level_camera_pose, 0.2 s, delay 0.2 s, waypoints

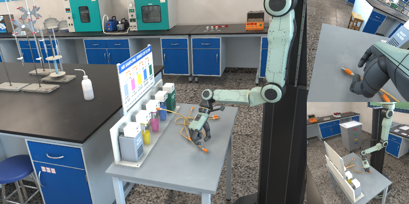R 192 856 1379, 12 98 -16, -80 0 -59, 13, tips 22 33 128, 23 79 130, 8 52 89, -13 48 80. Base. Camera 895, -3 39 92, 100 9 0
R548714595512598484420500441013t500500500i500500500m500500500r500500500 B500500500

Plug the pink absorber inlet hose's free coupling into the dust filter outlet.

R548716594512598484419500441013i500499500
